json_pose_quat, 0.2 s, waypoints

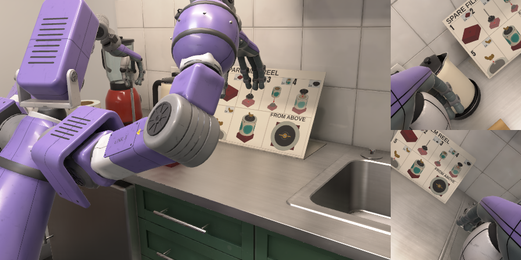R 352 -386 307, 0 0 -100, 100 0 0, 96, tips 15 -12 123, 21 106 124, 4 106 125, -13 107 122. L 538 176 246, 0 0 -100, -99 13 0, 28, tips 15 -24 125, 24 -67 126, 6 -67 125, -10 -40 66. Base. Camera -388 -886 482, 73 62 -29, 64 -77 -4
{"right": {"position": [0.352, -0.386, 0.307], "rotation": [0.000, -0.707, -0.707, -0.001], "gripper": 0.096, "thumb": [0.015, -0.012, 0.123], "index": [0.021, 0.106, 0.124], "middle": [0.004, 0.106, 0.125], "ring": [-0.013, 0.107, 0.122]}, "left": {"position": [0.538, 0.176, 0.246], "rotation": [0.001, -0.658, 0.753, -0.002], "gripper": 0.028, "thumb": [0.015, -0.024, 0.125], "index": [0.024, -0.067, 0.126], "middle": [0.006, -0.067, 0.125], "ring": [-0.010, -0.040, 0.066]}, "base": [0.000, 0.000, 0.000]}

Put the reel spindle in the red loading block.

{"right": {"rotation": [0.000, -0.707, -0.707, 0.000]}, "left": {"position": [0.541, 0.192, 0.244], "rotation": [0.002, -0.655, 0.756, 0.001], "gripper": 0.023, "thumb": [0.015, -0.028, 0.125], "index": [0.024, -0.064, 0.126], "middle": [0.006, -0.065, 0.125]}}
